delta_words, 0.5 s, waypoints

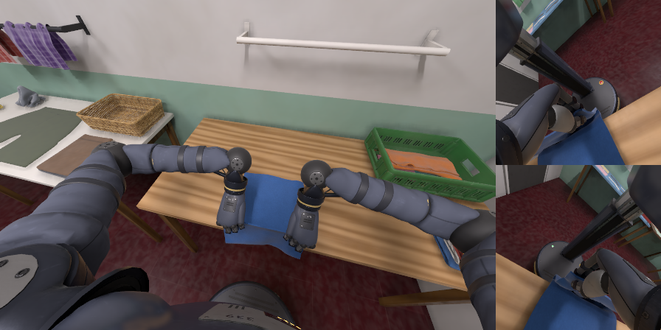R 161 521 164, 2 100 8, -25 8 -97, 0, tips 15 39 124, 22 52 126, 3 52 126, -12 46 121, -28 49 109. L -61 521 218, 2 100 8, 23 -8 97, 0, tips 15 -38 125, 23 -53 126, 4 -51 127, -12 -47 121, -28 -49 110. Base. Head 14 48. Camera 617, 0 74 67, 100 0 0

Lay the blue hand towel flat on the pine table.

R right 12 down 27 away 38 tipnear 8 tipleft 2 open 1t502516494i498487495m501494497r500499500l500500500 L right 11 down 28 away 38 tipnear 8 tipleft 2t502484495i497513496m501507496r500500500l500499500 B500500500 E499500
